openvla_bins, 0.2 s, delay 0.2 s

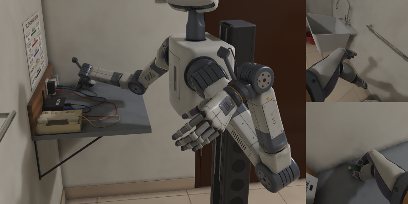R -422 -92 2271, -58 58 58, 50 -31 81, 2, tips 16 34 124, 16 58 125, 7 44 69, -10 40 61, -21 40 55. L 72 61 974, -77 47 43, 24 -42 88, 96, tips 15 12 123, 21 -106 124, 4 -106 125, -13 -107 122, -28 -104 102. Base. Camera 1499, -2 -94 -35

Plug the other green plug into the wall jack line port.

126 115 122 128 120 125 0 128 127 128 128 128 128 128 128 127 128 129 127 128 129 127 128 128 128 128 128 128 255 128 128 128 128 128 128 128 128 128 128 128 128 128 128 128 128 128 128
